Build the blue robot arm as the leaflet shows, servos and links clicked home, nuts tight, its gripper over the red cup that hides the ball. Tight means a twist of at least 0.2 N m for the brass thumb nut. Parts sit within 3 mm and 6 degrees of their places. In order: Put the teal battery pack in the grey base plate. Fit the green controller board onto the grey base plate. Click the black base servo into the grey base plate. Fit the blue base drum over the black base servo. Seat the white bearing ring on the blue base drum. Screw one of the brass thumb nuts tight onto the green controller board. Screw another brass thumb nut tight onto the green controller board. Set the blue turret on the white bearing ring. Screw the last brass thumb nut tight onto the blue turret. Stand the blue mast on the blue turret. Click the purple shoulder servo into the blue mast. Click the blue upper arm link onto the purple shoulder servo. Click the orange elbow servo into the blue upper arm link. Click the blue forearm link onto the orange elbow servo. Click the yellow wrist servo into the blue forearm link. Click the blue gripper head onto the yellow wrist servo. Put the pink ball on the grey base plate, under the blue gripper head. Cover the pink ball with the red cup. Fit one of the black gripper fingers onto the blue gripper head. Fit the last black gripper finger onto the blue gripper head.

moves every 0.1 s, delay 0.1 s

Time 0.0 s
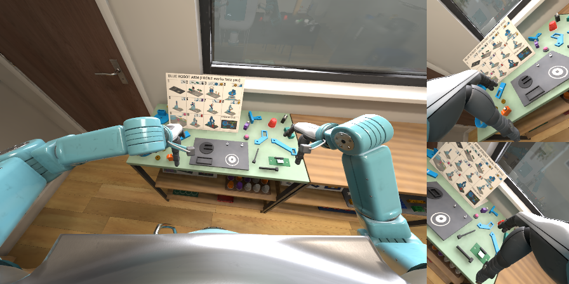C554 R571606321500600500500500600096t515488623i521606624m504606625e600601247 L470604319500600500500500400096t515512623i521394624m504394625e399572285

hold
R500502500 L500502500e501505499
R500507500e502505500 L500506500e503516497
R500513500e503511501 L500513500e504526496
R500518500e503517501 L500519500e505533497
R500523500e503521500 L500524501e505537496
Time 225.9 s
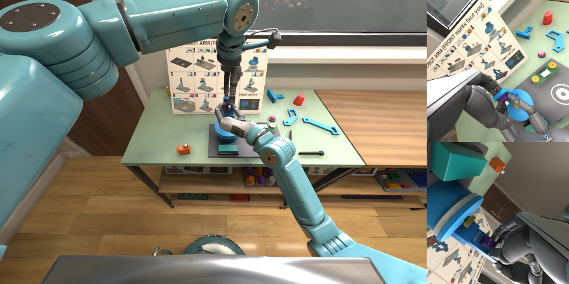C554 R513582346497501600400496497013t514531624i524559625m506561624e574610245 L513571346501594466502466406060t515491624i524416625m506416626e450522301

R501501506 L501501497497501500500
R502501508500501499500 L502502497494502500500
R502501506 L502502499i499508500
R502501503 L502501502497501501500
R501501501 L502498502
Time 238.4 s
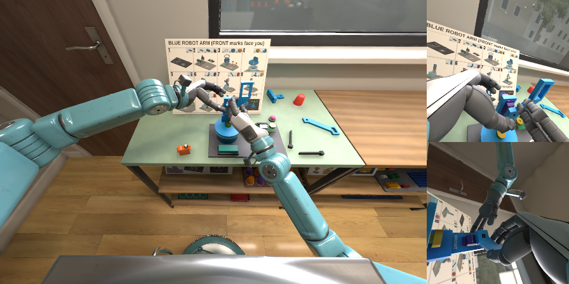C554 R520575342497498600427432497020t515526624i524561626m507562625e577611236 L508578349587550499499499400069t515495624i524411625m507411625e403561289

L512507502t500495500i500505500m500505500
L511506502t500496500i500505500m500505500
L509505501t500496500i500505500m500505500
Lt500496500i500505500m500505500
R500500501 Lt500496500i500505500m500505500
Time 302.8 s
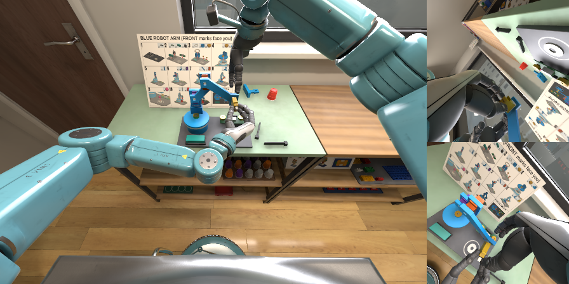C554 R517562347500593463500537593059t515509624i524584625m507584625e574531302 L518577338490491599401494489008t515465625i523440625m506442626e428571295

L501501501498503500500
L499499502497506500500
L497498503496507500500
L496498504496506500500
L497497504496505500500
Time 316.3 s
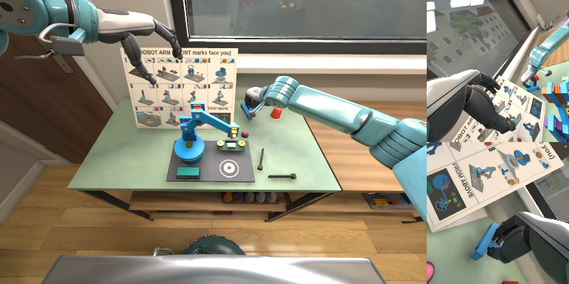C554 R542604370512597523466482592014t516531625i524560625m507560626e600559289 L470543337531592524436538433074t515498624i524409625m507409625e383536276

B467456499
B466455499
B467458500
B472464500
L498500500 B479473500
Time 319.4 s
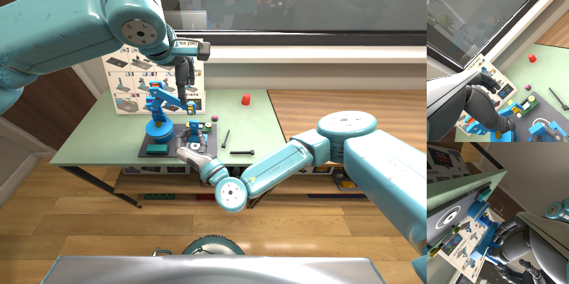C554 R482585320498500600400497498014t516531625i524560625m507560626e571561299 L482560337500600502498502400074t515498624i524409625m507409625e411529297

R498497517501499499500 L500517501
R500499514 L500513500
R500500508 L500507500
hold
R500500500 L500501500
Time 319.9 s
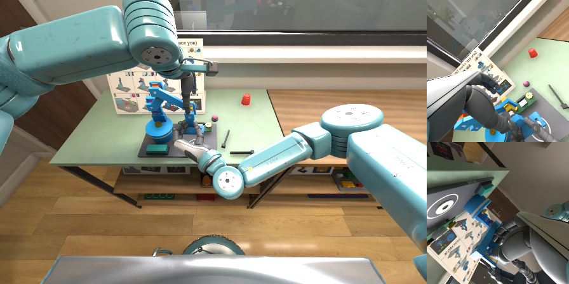C554 R482583327497498600400499497014t516531625i524560625m507560626e573559299 L482567337500600502500502400074t515498624i524409625m507409625e411532297

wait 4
L499499501
hold
hold
hold
R500500500498499500500
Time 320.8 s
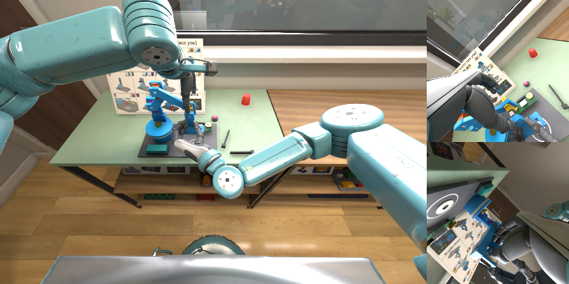C554 R482583327497499600400499497014t516531625i524560625m507560626e573559299 L482566337500600502500502400074t515498624i524409625m507409625e411532297

R500499500497499499500
R501499500497499498500
R501499500497499498500
R501499501498499499500
R500500503
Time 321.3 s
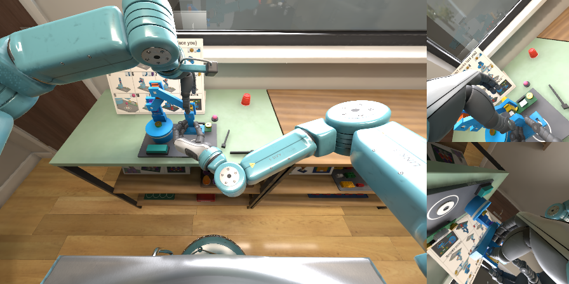C554 R482583327495504600400501495014t516531625i524560625m507560626e574557300 L482566337500600502500502400074t515498624i524409625m507409625e411532297

R500500504e500495501
R500500505
R500500504
R500500503
R500500502
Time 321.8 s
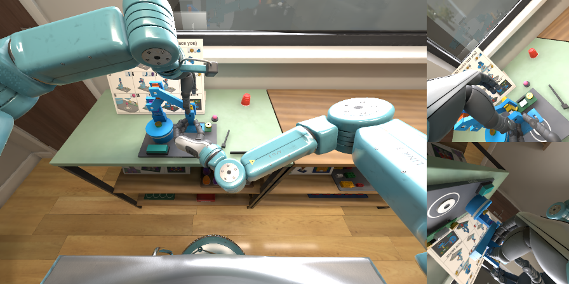C554 R482583329495504600400501495014t516531625i524560625m507560626e574555300 L482567337500600502500502400074t515498624i524409625m507409625e411532297

hold
hold
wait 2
R500500501
hold
hold
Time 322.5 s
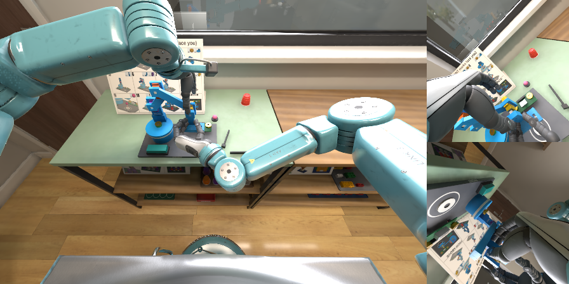C554 R482583329495504600400501495014t516531625i524560625m507560626e574555300 L482567337500600502500502400074t515498624i524409625m507409625e411532297

hold
L500504500t500495500i500506500m500505500
L500508500
L500513501499499500500t500495500i500506500m500505500
L499515502t500496500i500506500m500505500
L500513501t500496500i500506500m500505500
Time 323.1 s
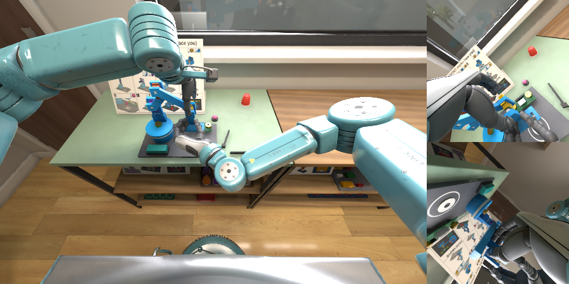C554 R482583329495504600400501495014t516530625i524560625m507560626e574555300 L482571338500600501501501400062t515493624i524417625m507415625e411534298

L500510500t500501500i500505500m500505500
R499500502500500501500 L500506501i500505500m500505500
Li500505500m500505500
R500500502 Li500499500m500505500
R500500503 Li500498500m500505500
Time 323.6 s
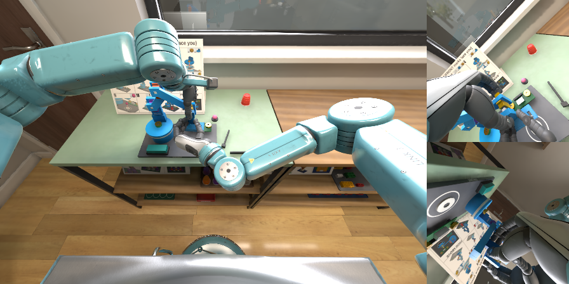C554 R482583330495504600400500495012t517531625i523557624m507560626e574556300 L482574338500600501501501400056t515494624i524423625m507423625e411536297

Rt500518494i499496499m498488494 Lt500496500i500502500m500501500
R500500503 Lt501484499i499509499m500506498
Lt502471496i498514498m499512496
Lt503462492i498519496m499518494
Lt503466493i498519496
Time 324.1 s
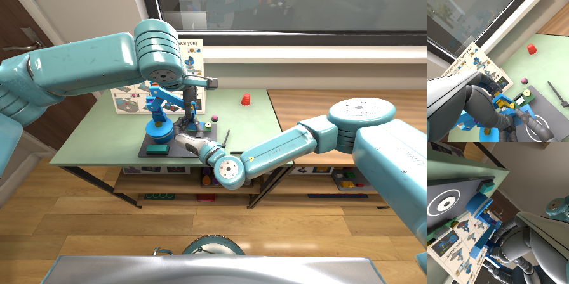C554 R482583331495504600400500495011t516532624i523557625m505560626e574555300 L482574338500600501501501400048t514487624i524423625m506424625e411536297

Lt504465492i498523495m500521494
hold
hold
Rt499518494 Lt504464491i496521495
hold
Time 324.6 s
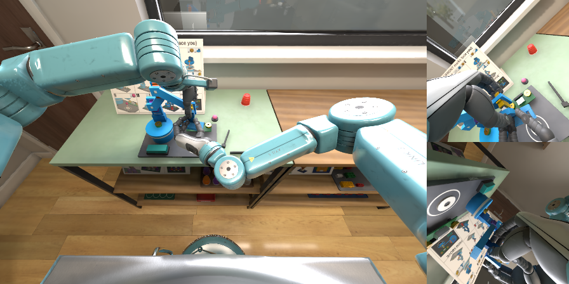C554 R482583330495504600400500495011t516532624i523556625m505561626e575555300 L482574338500600502501502400047t514487624i525425625m506426625e411536297

R500500501500500500500
hold
hold
Lt502482497i498511498m500510497
Lt500501500i500501500m500501500
Li500499500m500499500
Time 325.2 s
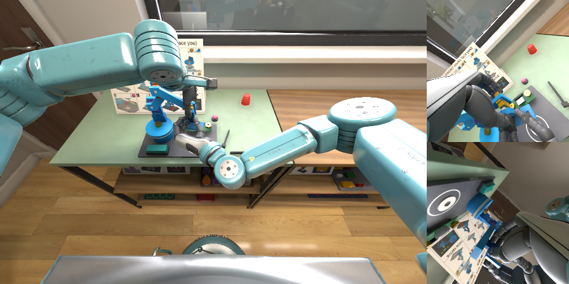C554 R482583330495504600400500495011t515532624i523556625m505561626e575555300 L482574338500600502500502400048t514488624i525424625m505426625e411536297

Lt500501500i500498500m500499500
Li500498500m500499500
Lt500501500i500498500m500498500
Lt501506500i499491500m501490500
Rm500486493 L500499500t502512500i499487500m501483499
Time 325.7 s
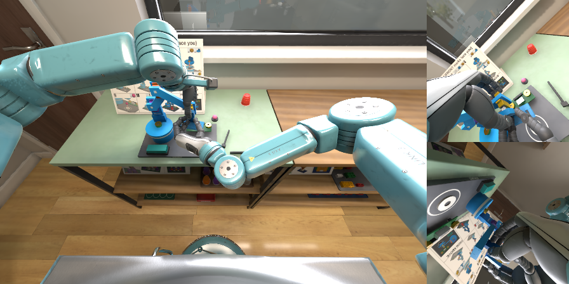C554 R482583331495504600400500495011t515532624i523556625m505561626e575555300 L482574338500600501501501400058t514492624i525419626m505420626e411536297

L500497500t501508500m501487499
R500500499 L500493500t501502500m501495500
R500500498 L500490500i500499500e501490500
R500500497 L500487500
L500489500t500499500
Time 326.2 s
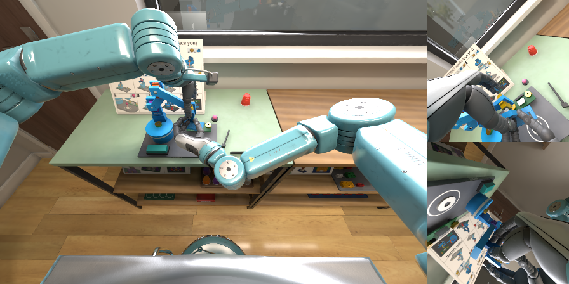C554 R482583330495504600400500495011t515532624i523556625m506561626e574556300 L482570338500600501501501400075t515498624i524408626m507408626e411533297

L500491500
hold
Rt499517494
hold
hold
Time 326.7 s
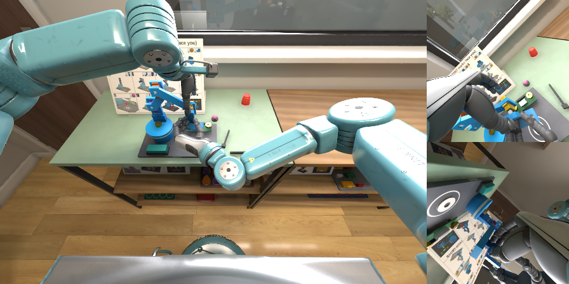C554 R482583330495504600400500495011t515532624i523556625m506561626e574556300 L482568338500600501501501400075t515498624i524408626m507408626e411532297

R502500500501499497500
R503500500501498495500
hold
hold
Rt502516495i499495498m500490496
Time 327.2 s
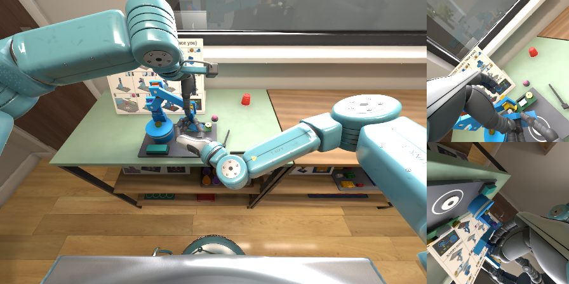C554 R482583330493503600400505493005t515536623i522553624m506560626e575554300 L482568338500600501501501400075t515498624i524408626m507408626e411532297

R500500501
L500499500
hold
hold
R500501501502501499500i500497499
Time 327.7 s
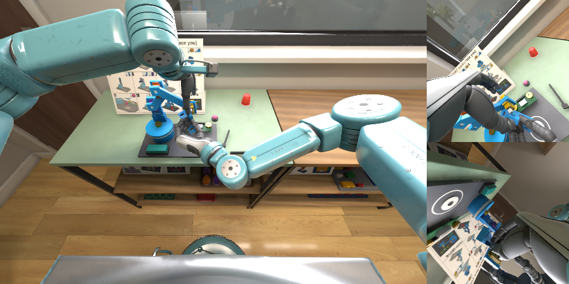C554 R482583330493503600400505493000t516542622i522553623m506557625e575554300 L482568338500600501501501400075t515498624i524408626m507408626e411532297

R500502501503502499500
hold
hold
hold
R500500500500502500500
R500501500
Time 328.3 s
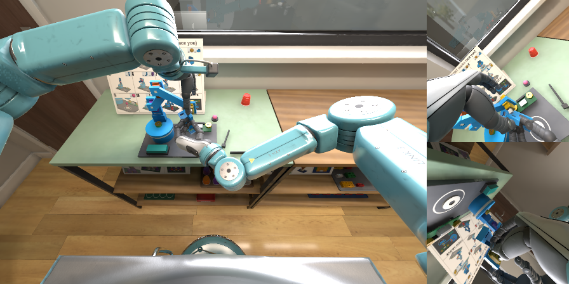C554 R482584330494501600400506494000t517542622i523553623m506556625e574555300 L482568338500600501501501400075t515498624i524408626m507408626e411532297

R500501500500502499500
hold
hold
hold
L500493500
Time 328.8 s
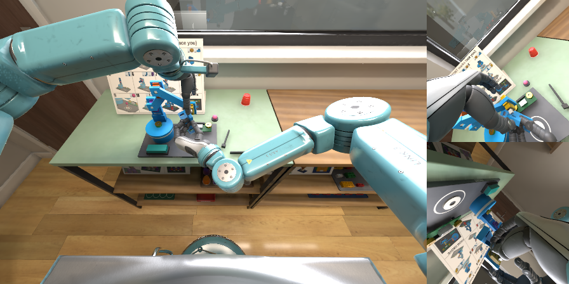C554 R482584329497501600400507497000t517542622i523553623m506556625e573555300 L482568338500600501501501400075t515498624i524408626m507408626e411532297

L500486500
L500488499501502501500
L500496498501505501500
L500500496502510500500
L500501494503514500500
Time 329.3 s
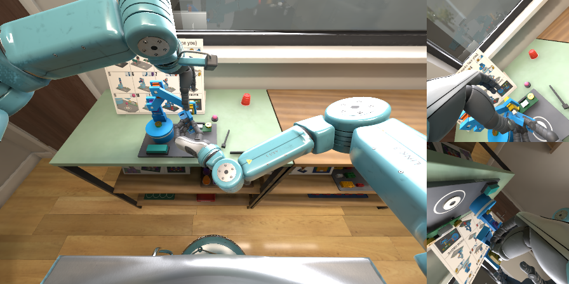C554 R482584329497501600400507497000t517542622i523553623m506556625e573555300 L482564337499600502496502400074t515498624i524408626m507408626e410530297

L500501493504518501500
L500501492504521501500
L499500491504523501500
L499501491504524500500
L499501490505525500500
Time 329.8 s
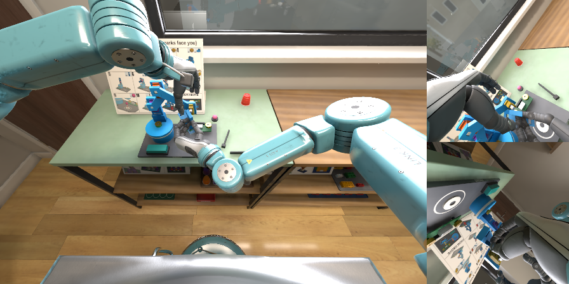C554 R482584329497501600400507497000t517542622i523553623m506556625e573555300 L482564333500599510460509409074t515498624i524408626m507408626e400534292

L499501490505525501500e481504487
L499501491505524501500e482503487
L499500492504522500500
L498500493503519500500
L499501494503516500500
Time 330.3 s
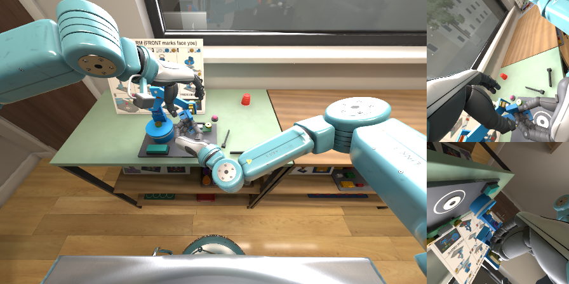C554 R482584330497500600400507497000t517542622i523553623m506556625e573555300 L481564328505598518425516435074t515498624i524408626m507408626e391536286

L500501496502512500500
L500500497501508500500
L500500499
hold
hold
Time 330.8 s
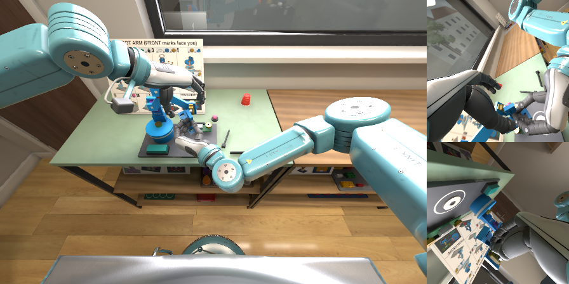C554 R482584330497501600400507497000t517542622i523553623m506556625e573555300 L481564327508598520416517448074t515498624i524408626m507408626e390537284

Li499499500m500501500
Lt500503500i498496500m499513497
Lt500508500i495491499m498535482
Lt500512499i494489498m499541463
Lt500511499i494491498m501530455
Li496495499
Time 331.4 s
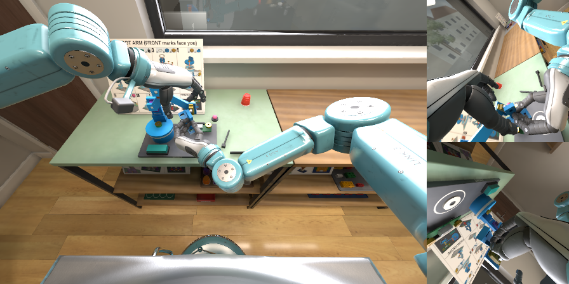C554 R482584330497501600400507497000t517542622i523553623m506556625e573555300 L481565327508598520416517448069t515508624i518398624m505449597e390537284

hold
Lm500501496
hold
Lt500490502i500505502
Lt500485502i500511502
Lt500485501i500511501
